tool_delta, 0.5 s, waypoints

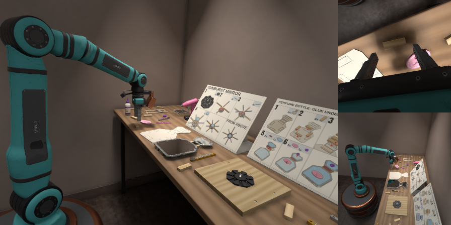R -172 343 1093, 0 100 0, -36 0 93, 79. Base. Camera 408, 1 27 96, 100 -6 0

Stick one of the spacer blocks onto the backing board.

R478471477500500551500 B500500500
